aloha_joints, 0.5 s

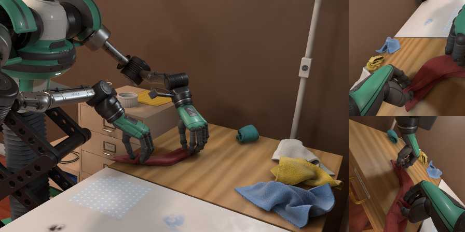R joints 69 55 -91 131 18 -69 77, 423 -92 197, 7 1 -100, 98 21 7, 15, tips 15 32 124, 21 62 125, 4 62 125, -12 62 121, -28 64 109. L joints 52 26 -54 95 41 -64 11, 553 16 197, 1 0 -100, -77 64 0, 15, tips 15 -32 124, 21 -62 125, 4 -62 125, -12 -62 122, -28 -64 109. Torso joints 200. Base. Camera 748 -1023 670, -22 92 -33, 97 25 7
[0.901, 0.462, -0.935, 1.651, 0.710, -1.110, 0.199, 0.16, 0.015, -0.032, 0.124, 0.021, -0.062, 0.125, 0.004, -0.062, 0.125, -0.012, -0.062, 0.122, -0.028, -0.064, 0.109, 1.204, 0.955, -1.595, 2.292, 0.320, -1.210, 1.351, 0.16, 0.015, 0.032, 0.124, 0.021, 0.062, 0.125, 0.004, 0.062, 0.125, -0.012, 0.062, 0.121, -0.028, 0.064, 0.109, 0.200, 0.000, 0.000, 0.000]

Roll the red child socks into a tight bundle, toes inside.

[0.902, 0.462, -0.935, 1.651, 0.710, -1.110, 0.199, 0.29, 0.015, -0.025, 0.124, 0.021, -0.069, 0.125, 0.004, -0.069, 0.125, -0.012, -0.069, 0.122, -0.028, -0.071, 0.109, 1.198, 0.964, -1.598, 2.308, 0.311, -1.215, 1.357, 0.35, 0.015, 0.019, 0.124, 0.021, 0.070, 0.125, 0.004, 0.070, 0.125, -0.012, 0.071, 0.121, -0.028, 0.073, 0.109, 0.200, 0.000, 0.000, 0.000]
